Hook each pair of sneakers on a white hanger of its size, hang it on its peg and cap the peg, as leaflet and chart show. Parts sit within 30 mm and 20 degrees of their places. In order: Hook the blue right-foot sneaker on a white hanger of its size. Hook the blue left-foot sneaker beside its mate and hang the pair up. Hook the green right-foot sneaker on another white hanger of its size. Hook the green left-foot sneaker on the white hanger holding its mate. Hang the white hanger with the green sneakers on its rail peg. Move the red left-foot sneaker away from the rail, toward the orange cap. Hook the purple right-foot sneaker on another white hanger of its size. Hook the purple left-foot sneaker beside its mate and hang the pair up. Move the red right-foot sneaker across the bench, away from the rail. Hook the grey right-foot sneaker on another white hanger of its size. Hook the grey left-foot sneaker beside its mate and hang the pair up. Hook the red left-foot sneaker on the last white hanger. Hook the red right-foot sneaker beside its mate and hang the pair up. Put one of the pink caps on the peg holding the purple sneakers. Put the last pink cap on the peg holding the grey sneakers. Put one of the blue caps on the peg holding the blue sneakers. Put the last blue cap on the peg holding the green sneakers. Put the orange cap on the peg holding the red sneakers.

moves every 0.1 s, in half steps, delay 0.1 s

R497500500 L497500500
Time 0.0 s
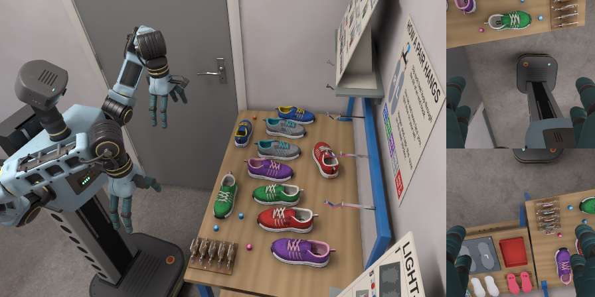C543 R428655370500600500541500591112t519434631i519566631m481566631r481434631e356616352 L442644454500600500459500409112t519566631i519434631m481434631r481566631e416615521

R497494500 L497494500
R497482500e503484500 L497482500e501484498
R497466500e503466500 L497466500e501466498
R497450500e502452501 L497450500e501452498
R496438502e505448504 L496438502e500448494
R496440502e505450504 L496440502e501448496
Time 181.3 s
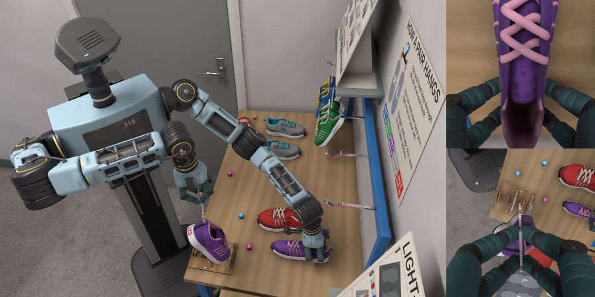C543 R464669387505599509599494509000t519494631i519506630m481507630r481494630e387617362 L550750383519598494528500596032t518525629i519477630m481478629r481524630e501684452

R481498492e490496494 L459464502
R473498488e482498487 L448452503
R466498482e473498482 L438428502
R457498477 L435404502
R449498470500502500500 L431388510495508509500
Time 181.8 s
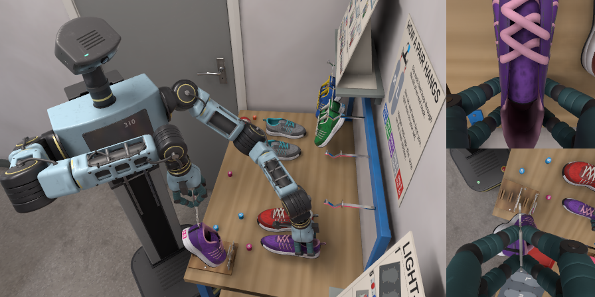C543 R459669384505599509599494509000t519494631i519506630m481507630r481494630e383616360 L540739383519598494528500596032t518525629i519477630m481478629r481524630e503685458

R445498469 L426386519487516518500
R450498473 L414396530475530529500
R457498479499502502500 L403410541468540538500
R466498484 L393420543464550540500
R472498487 L387426540462554539500
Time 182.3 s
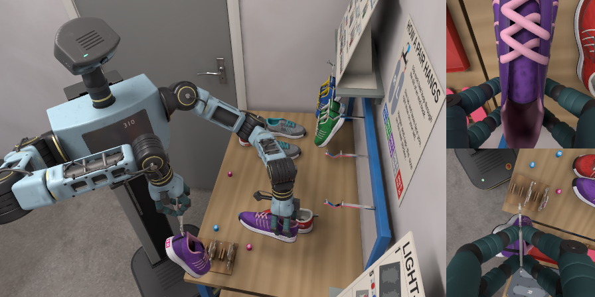C543 R449669378505599509599494508000t519494631i519506630m481507630r481494630e372617354 L522717388500597476544522587032t518525629i519477629m481478629r481524630e506684471

R476498488 L382430537465558536500
R476498488e481496494 L381432532467558535500
R478498489e483496496 L379434531470560535500
R478498489e483498496 L377436527472562536500
R479498490500498500500e481502494 L376436523475562536500
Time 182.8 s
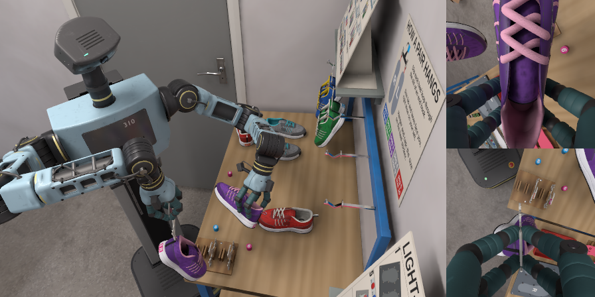C543 R444669375505599509600494508000t519494631i519506630m481507630r481494630e367616352 L495701395461583461565555552032t518525629i519477629m481478629r481524630e503685486

R479498490e481502494 L377436519479562537500
R479498490 L375436514483560541500
R479498490 L373438510487558544500e497512451
R478498489 L371440506491556548500e492516441
R477498491 L371442503494552550500
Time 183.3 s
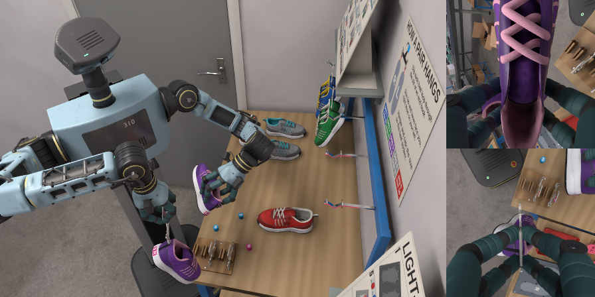C543 R440669372505599509599494508000t519494631i519506630m481507630r481494630e363617351 L466687399425561477560579513032t518525629i519477629m481478629r481524630e500689480

R475498489 L371444498497548556500t500482495i500531485
R473498488 L372446493500542558500
R472498487 L380454487502534559500
R470498485 L389462482505528556500
R469498487 L403472475505520549500
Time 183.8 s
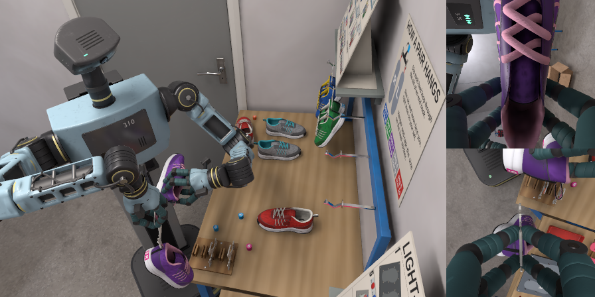C543 R435669369505599509599494508000t519494631i519506630m481507630r481494630e358617350 L438675399403524505524597498032t518525629i519477629m481478629r481524630e492697465

R469498487 L418482470505512541500
R469500487 L438494468504506527500
R469500487t500523487i500463470m500464470r500535472 L458504467503502515500
R475500489 L476508472
R482498493 L490510481
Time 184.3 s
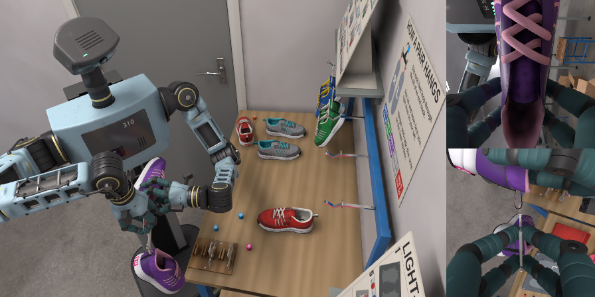C543 R428669366505599509599494508000t519494631i519506630m481507630r481494630e351619349 L424673392401501514501600500032t518525629i519477629m481478629r481524630e480702455

L496506492
L498502499
hold
hold
hold
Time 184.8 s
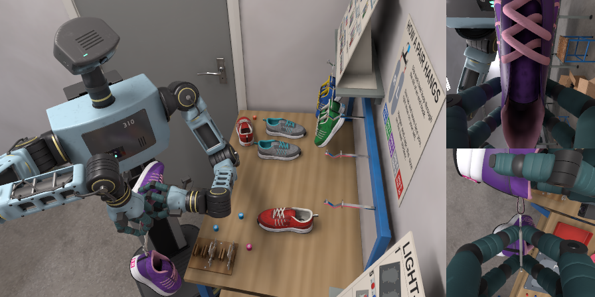C543 R427669365505599509599494508000t519494631i519506630m481507630r481494630e349619348 L423674390401500514500600500032t518525629i519477629m481478629r481524630e479702453

hold
R499498502498498499500
L500500503
L502502504
hold
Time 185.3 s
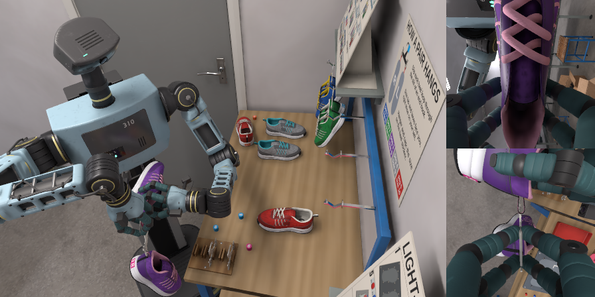C543 R427669365505599509599494509000t519494631i519506631m481507630r481494630e348619348 L423674390401500514500600500032t518525629i519477629m481478629r481524630e479702453

hold
hold
hold
B498501507
B495502521
B492502536
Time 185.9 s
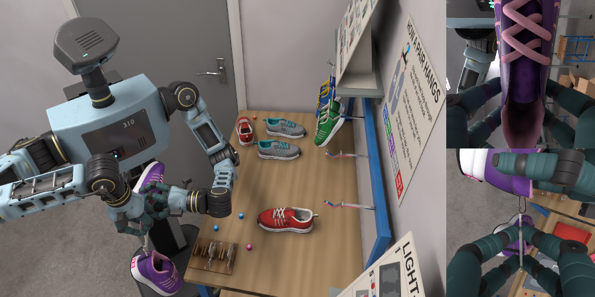C543 R427669365505599509599494510000t519494631i519506630m481507630r481494630e349619348 L424674390401500513500600500032t518525629i519477629m481478629r481524630e479702455

B490503548
B487504558
B485505565
B484505570
B484505572
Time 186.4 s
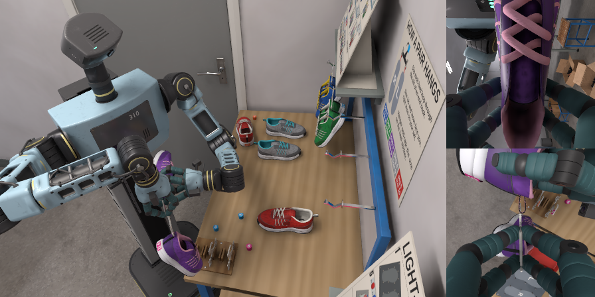C543 R443669380504599510596494529000t519494631i519506630m481507630r481494630e369619349 L434674404400500494500600500032t518525629i519477629m481478629r481524630e476702478

B484505570
B485504564
B487504556
B490503546
B493502533
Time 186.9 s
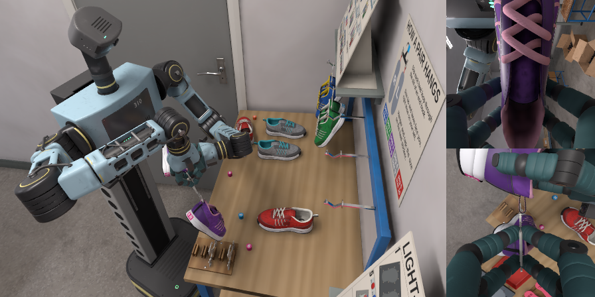C543 R458669405501599510585494552000t519494631i519506630m481507630r481494630e395619355 L444674426405500469500600500032t518525629i519477629m481478629r481524630e466702507

B496501518
B500501508
B506503512
B512505525
B518508539
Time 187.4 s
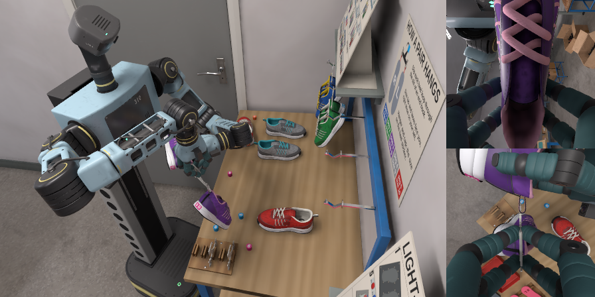C543 R462669412500599510581494559000t519494631i519506630m481507630r481494630e404619358 L446674431408500461500600500032t518525629i519477629m481478629r481524630e462702515

B523510551
B527512561
B530514568
B532515571
B532515571
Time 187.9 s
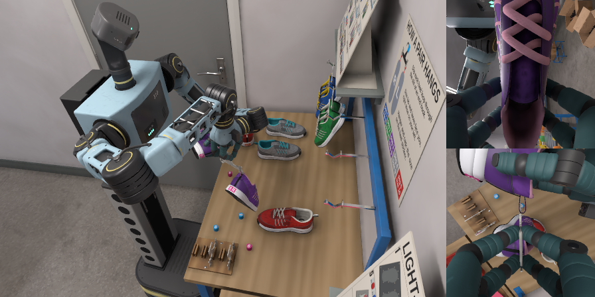C543 R488669428498599510567494574000t519494631i519506630m481507630r481494630e441619364 L469674444418500443500600500032t518525629i519477629m481478629r481524630e467702529

B530514569
B528513563
B524511554
B519509543
B513506531
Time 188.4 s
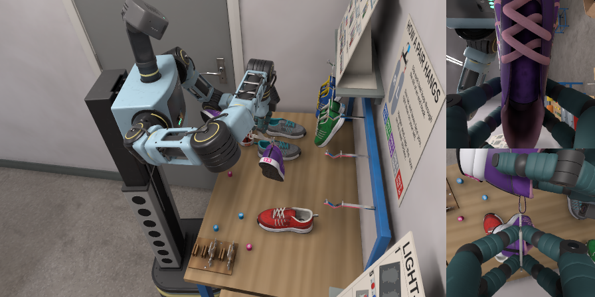C543 R514669456495599509547494588000t519494631i519506630m481507630r481494630e484619381 L491674466434500425500600500032t518525629i519477629m481478629r481524630e468702548

B507503517
hold
hold
hold
hold
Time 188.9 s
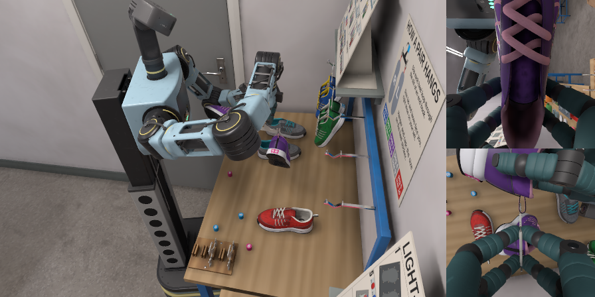C543 R518669463495599509542494591000t519494631i519506630m481507630r481494630e493619386 L494674472439500421500600500032t518525629i519477629m481478629r481524630e467702552

hold
hold
hold
hold
hold
